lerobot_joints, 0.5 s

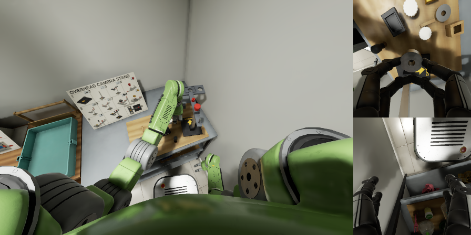R joints 21 -24 2 80 161 69 50, 217 -249 647, 0 0 -100, 0 100 0, 126, tips 18 -74 147, 18 74 147, -18 74 147, -18 -74 147. L joints -31 3 59 47 134 136 -27, 487 -70 1013, -1 -9 -100, 99 -15 1, 35, tips 18 24 146, 18 -27 146, -18 -5 140, -18 5 140. Torso joints 826. Base. Head -7 59. Camera 100 -10 1658, 51 -7 -85, -13 -99 0
{"right_j1.pos": 20.7, "right_j2.pos": -23.9, "right_j3.pos": 2.5, "right_j4.pos": 80.0, "right_j5.pos": 161.1, "right_j6.pos": 68.9, "right_j7.pos": 50.3, "right_grip.pos": 100, "right_thumb_x.pos": 18.4, "right_thumb_y.pos": -73.9, "right_thumb_z.pos": 146.7, "right_index_x.pos": 18.4, "right_index_y.pos": 73.7, "right_index_z.pos": 146.7, "right_middle_x.pos": -18.4, "right_middle_y.pos": 73.7, "right_middle_z.pos": 146.7, "right_ring_x.pos": -18.4, "right_ring_y.pos": -73.7, "right_ring_z.pos": 146.7, "left_j1.pos": -31.1, "left_j2.pos": 3.1, "left_j3.pos": 59.2, "left_j4.pos": 46.8, "left_j5.pos": 133.8, "left_j6.pos": 135.8, "left_j7.pos": -26.9, "left_grip.pos": 28, "left_thumb_x.pos": 17.9, "left_thumb_y.pos": 23.8, "left_thumb_z.pos": 146.1, "left_index_x.pos": 18.4, "left_index_y.pos": -27.4, "left_index_z.pos": 146.4, "left_middle_x.pos": -18.4, "left_middle_y.pos": -4.6, "left_middle_z.pos": 139.8, "left_ring_x.pos": -18.4, "left_ring_y.pos": 4.8, "left_ring_z.pos": 139.7, "t1.pos": 826.2, "forward.pos": 0.0, "left.pos": 0.0, "turn_left.pos": 0.0, "pan.pos": -7.3, "tilt.pos": 58.7}

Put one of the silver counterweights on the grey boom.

{"right_j1.pos": 20.8, "right_j2.pos": -22.8, "right_j3.pos": 0.8, "right_j4.pos": 79.9, "right_j5.pos": 161.4, "right_j6.pos": 68.1, "right_j7.pos": 50.5, "right_grip.pos": 100, "right_thumb_x.pos": 18.4, "right_thumb_y.pos": -73.8, "right_thumb_z.pos": 146.7, "right_index_x.pos": 18.4, "right_index_y.pos": 73.6, "right_index_z.pos": 146.7, "right_middle_x.pos": -18.4, "right_middle_y.pos": 73.6, "right_middle_z.pos": 146.7, "right_ring_x.pos": -18.4, "right_ring_y.pos": -73.6, "right_ring_z.pos": 146.7, "left_j1.pos": -33.6, "left_j2.pos": 13.3, "left_j3.pos": 73.8, "left_j4.pos": 29.2, "left_j5.pos": 122.1, "left_j6.pos": 151.2, "left_j7.pos": -40.1, "left_grip.pos": 16, "left_thumb_x.pos": 18.1, "left_thumb_y.pos": -14.6, "left_thumb_z.pos": 125.3, "left_index_x.pos": 18.4, "left_index_y.pos": 25.7, "left_index_z.pos": 113.4, "left_middle_x.pos": -18.4, "left_middle_y.pos": 24.1, "left_middle_z.pos": 119.9, "left_ring_x.pos": -18.4, "left_ring_y.pos": -24.2, "left_ring_z.pos": 119.2, "t1.pos": 829.9, "forward.pos": 0.1, "left.pos": -0.1, "turn_left.pos": 0.0, "pan.pos": -7.3, "tilt.pos": 58.7}
